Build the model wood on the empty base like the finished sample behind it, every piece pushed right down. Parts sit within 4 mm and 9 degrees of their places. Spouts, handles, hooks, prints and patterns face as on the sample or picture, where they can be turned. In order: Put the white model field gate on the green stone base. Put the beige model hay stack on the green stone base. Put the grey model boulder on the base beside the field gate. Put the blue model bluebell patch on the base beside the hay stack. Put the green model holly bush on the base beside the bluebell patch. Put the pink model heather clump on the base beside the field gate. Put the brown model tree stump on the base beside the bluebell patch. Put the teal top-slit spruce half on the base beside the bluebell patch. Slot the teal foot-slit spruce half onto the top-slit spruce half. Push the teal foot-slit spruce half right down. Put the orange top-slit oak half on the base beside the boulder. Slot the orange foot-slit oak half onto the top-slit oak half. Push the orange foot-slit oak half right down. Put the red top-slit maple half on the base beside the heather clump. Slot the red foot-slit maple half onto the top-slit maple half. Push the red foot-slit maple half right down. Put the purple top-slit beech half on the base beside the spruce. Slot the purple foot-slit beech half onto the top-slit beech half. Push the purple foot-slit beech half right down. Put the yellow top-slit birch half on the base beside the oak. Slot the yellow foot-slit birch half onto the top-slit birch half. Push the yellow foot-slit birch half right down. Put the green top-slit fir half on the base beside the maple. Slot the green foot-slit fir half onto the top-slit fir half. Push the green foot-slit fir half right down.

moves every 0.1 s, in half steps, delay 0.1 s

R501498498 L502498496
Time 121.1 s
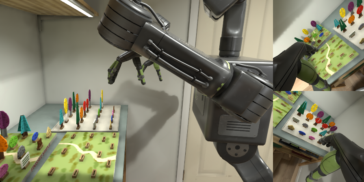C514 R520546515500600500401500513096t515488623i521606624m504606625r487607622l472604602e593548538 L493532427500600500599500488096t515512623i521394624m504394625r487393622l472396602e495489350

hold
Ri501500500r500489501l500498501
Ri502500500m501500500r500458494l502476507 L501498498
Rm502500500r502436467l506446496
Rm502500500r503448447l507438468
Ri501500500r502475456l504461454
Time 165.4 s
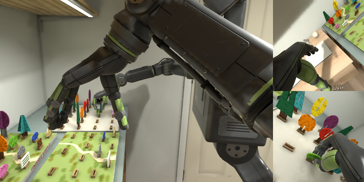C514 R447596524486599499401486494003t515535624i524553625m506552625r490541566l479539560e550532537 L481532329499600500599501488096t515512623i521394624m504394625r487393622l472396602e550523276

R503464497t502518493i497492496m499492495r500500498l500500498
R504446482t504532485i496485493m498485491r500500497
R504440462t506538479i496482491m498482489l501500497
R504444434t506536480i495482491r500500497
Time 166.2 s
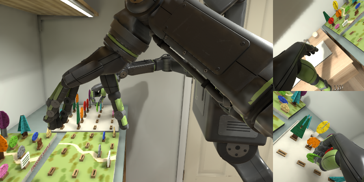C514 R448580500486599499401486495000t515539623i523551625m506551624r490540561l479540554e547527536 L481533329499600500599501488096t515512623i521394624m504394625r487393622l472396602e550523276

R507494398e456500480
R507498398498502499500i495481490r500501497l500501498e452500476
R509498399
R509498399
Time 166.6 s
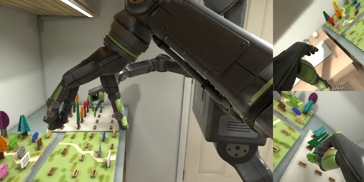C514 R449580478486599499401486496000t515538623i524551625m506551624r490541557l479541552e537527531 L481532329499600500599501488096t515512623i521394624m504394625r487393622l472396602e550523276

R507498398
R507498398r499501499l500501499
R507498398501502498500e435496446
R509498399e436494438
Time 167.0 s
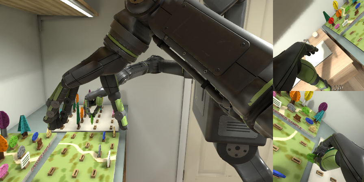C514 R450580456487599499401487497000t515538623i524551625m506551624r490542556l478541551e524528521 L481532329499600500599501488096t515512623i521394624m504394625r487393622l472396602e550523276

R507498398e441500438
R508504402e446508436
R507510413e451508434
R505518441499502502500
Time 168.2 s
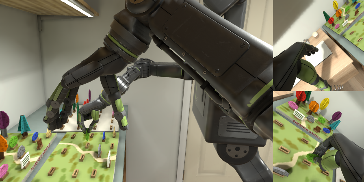C514 R452585430487599498401487498000t515538623i524551625m506551624r490542556l478542551e510531504 L481532329499600500599501488096t515512623i521394624m504394625r487393622l472396602e550523276

R499516502
R501514503
R502510501
R502508501
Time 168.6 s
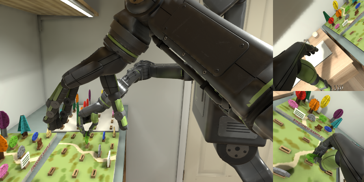C514 R451589430487599495401487500000t515538623i524551625m506551624r490542556l478542551e510534504 L481532329499600500599501488096t515512623i521394624m504394625r487393622l472396602e550523276

R502508501
R504510502
R504512502
R503516503
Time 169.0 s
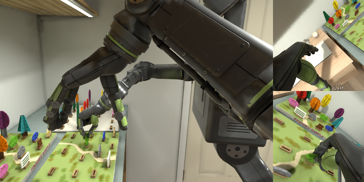C514 R451590430487599495401487499000t515538623i524551625m506551624r490542556l478542551e511535504 L481532329499600500599501488096t515512623i521394624m504394625r487393622l472396602e550523276

R503524503
R504524502
R504520502
hold
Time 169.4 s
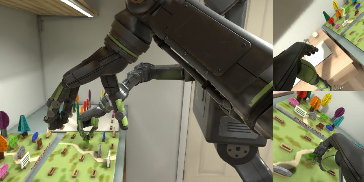C514 R451592430486599495401486500000t515539623i524551625m506551624r490542556l478542551e511537504 L482532329499600500599501488096t515512623i521394624m504394625r487393622l472396602e549523276

hold
hold
R504510502t502520492i497490495m499490495
R502500501t501500500i500499500m500499500
R501498503t500498500i500502500m500502500
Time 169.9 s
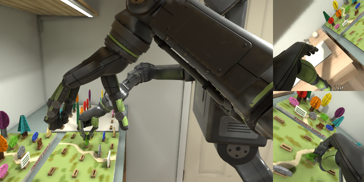C514 R451592430487599495401487499000t514537623i523551625m505551625r490542556l478542551e511536504 L481533329499600500599501488096t515512623i521394624m504394625r487393622l472396602e550523276

R501496503t500496500i500504500m501504500e498488499
R504478502t500491500i502513500m500513500r500499502l500499501
R503458503t500487500i500516500m500515500l501497503
R505448522t501492500i500512500m500511500r500499506l500498505
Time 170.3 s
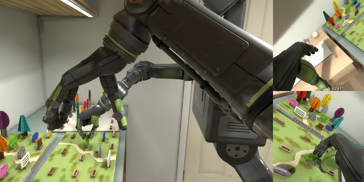C514 R451588430487599495401487499019t514529623i525562625m506563625r490541558l478540552e510533504 L481532329499600500599501488096t515512623i521394624m504394625r487393622l472396602e550523276

R509450544t500497501l500499503
R515462573500498500500t500501501m500501501l500500502
R517478596r500500502l501500502e556482570
R519490608r500500502
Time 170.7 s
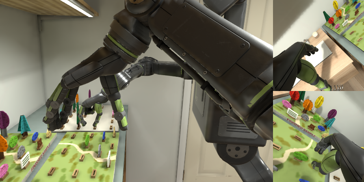C514 R453580444487599495401487499027t515526624i524568625m506567625r490541562l478539556e519529516 L481532329499600501599501488096t515512623i521394624m504394625r487393622l472396602e550523276

R521496609502498501500r500500502
R521500607r500500502l500500502
R520498606r500500502
R520498606503500499500l500500502e579492549
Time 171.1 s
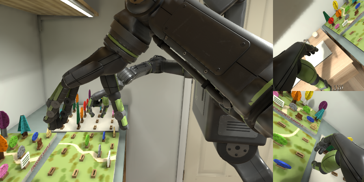C514 R458580467487599496401487498027t515526624i524568625m506567626r490541565l478539558e536528530 L481532329499600500599501488096t515512623i521394624m504394625r487393622l472396602e550523276

R519498608503498499500e579490543
R520498606e580494537
R519500608e581498530 Le500502500
R520498606502498501500e574500525
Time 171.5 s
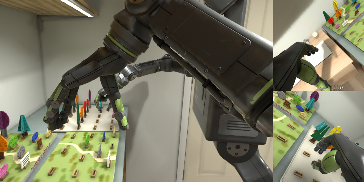C514 R462580490487599497401487497027t515526624i524568625m506567626r490541566l478539559e553527538 L481532329499600500599501488096t515512623i521394624m504394625r487393622l472396602e550522276

R520500606e570502521
R520504606e563502516
R518510605502500501500e554502512
R517526598e543504507
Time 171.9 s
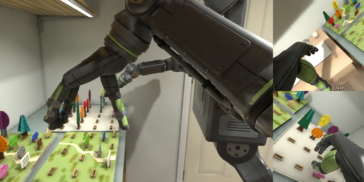C514 R466581514487599498401487496027t515526624i524568625m506567626r490541566l478539559e567527542 L481532329499600500599501488096t515512623i521394624m504394625r487393622l472396602e550523276

R515538582502498501500e531506503
R511544553e514506502
R506540525
R502524505
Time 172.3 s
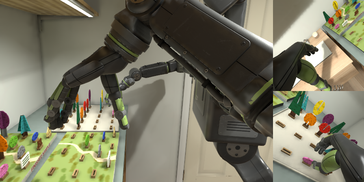C514 R468590526487599499401487495027t515526624i524568625m506567626r490541566l478539559e571529542 L481532329499600500599501488096t515512623i521394624m504394625r487393622l472396602e550523276

R501508498
hold
hold
R501508498t500505500i500496501m500494500
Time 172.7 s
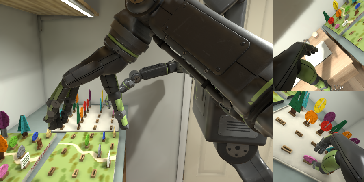C514 R468591526487599499401487495027t515526624i524568625m506567626r490541566l478539559e570529542 L481532329499600500599501488096t515512623i521394624m504394625r487393622l472396602e550523276

R502520496499502502500
R503528499t500505500i500495500m500494500
R503526499t500504500i500493500m500494500
R500518500t500504500i500493500m500494500
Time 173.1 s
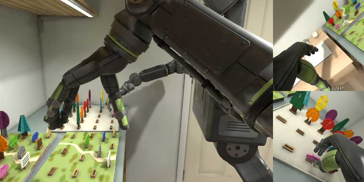C514 R468597526486599499401486495015t515532624i524562626m506560626r490541566l478539559e569530542 L481532329499600500599501488096t515512623i521394624m504394625r487393622l472396602e550523276

R500510500t500504500i500494500m500494500
Rt500505500i500493500m500494500
R503500499t500505500i500493500m500494500
Rt500505500i500494499
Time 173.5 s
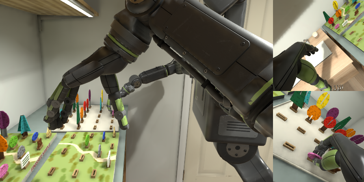C514 R468598526486599499401486495002t515536625i524554626m506553626r490541566l478539559e569530542 L481532329499600500599501488096t515512623i521394624m504394625r487393622l472396602e550523276

Rt501507498i499494498m500496498
Rt503523490i497489495m499489493r500500498l501500498
R500496500t505537480i495482491m498482488r500500497
R501480498t506540476i494480489m498480487l501501497
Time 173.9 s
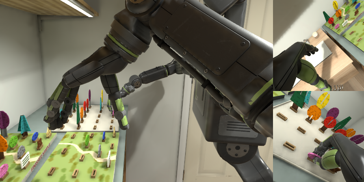C514 R468598526486599499401486495000t515539624i524552626m506552625r490541564l479539558e569530542 L481532329499600500599501488096t515512623i521394624m504394625r487393622l472396602e550523276

R501458494i494479489m498479487r500500497
R502434477r500500497l501500498
R502424453l500500498
R502432424m498479486r500500497l500500498
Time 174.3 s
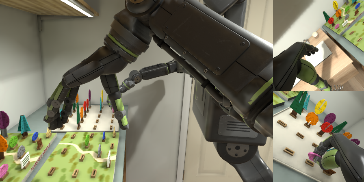C514 R468586521486599499401486496000t515540624i525552625m506552626r490540561l479540555e571528542 L481532329499600500599501488096t515512623i521394624m504394625r487393622l472396602e550523276

R502452404501500498500
R501470393r500501497l500501498e458492496
R501480388e446492493
R502488386e440492486
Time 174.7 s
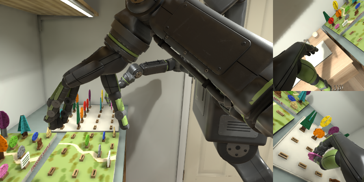C514 R468579498486599499401486496000t515540624i525552625m506552626r490541558l478541553e563527541 L481532329499600500599501488096t515512623i521394624m504394625r487393622l472396602e550523276

R503496387501502498500r500501498l500501498
R503498387
R503498387
R503498387
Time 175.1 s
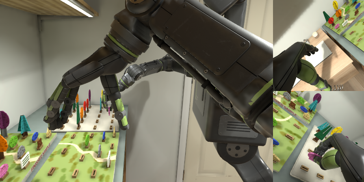C514 R468578474487599500401487497000t515540624i525552625m506552626r490542556l478542551e546527536 L481532329499600500599501488096t515512623i521394624m504394625r487393622l472396602e550523276

R503498389e405500448
R503500389e407496440
R503498387e405498428
R503498389e411502420
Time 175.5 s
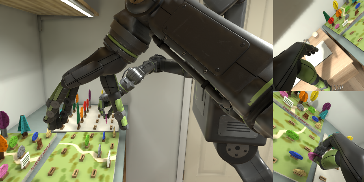C514 R468578449487599499401487497000t515540624i525552625m506552626r490542556l478542551e526527523 L481532329499600500599501488096t515512623i521394624m504394625r487393622l472396602e550523276

R503498389498500499500e417502411
R503498389e423500403
R503498389
R503498389500500500500
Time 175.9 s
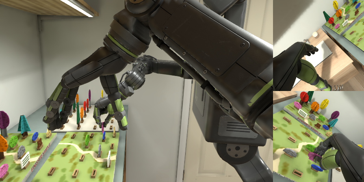C514 R468578425487599499401487497000t515540624i525552625m506552626r490542556l478542551e509527503 L481532329499600500599501488096t515512623i521394624m504394625r487393622l472396602e550523276

R504498390
R503498389e460504387
R502502391e469504385
R502512395e479506393
